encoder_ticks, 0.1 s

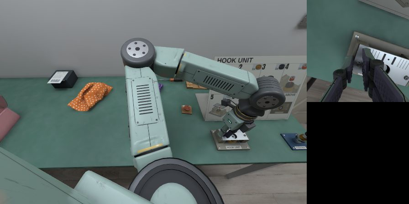R joints -39 108 86 129 73 82 -130, 552 -168 846, 0 0 -100, 66 -75 0, 14. Torso joints 599. Base. Head 22 50. Camera 227 29 1324, 60 24 -77, 37 -93 0
1599,3278,3023,3515,2882,2980,565,14,599,0,0,2048,2298,2616

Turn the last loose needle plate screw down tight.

1595,3308,3036,3520,2867,2952,259,14,598,0,0,2048,2297,2616
